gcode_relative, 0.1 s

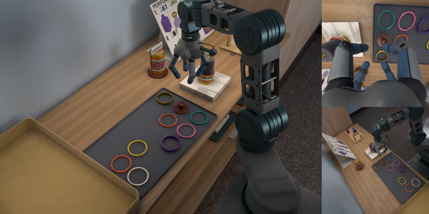R 511 -265 161, 0 -1 -100, 72 70 0, 58, tips 0 -39 157, 38 0 157, 0 38 157, -38 0 157. Base. Camera 56 508 843, 44 -57 -69, -81 -59 -2

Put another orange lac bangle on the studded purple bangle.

G91 G1 X0.2 Y20.0 Z-11.9 A0.0 B0.0 C0.0 S59.3
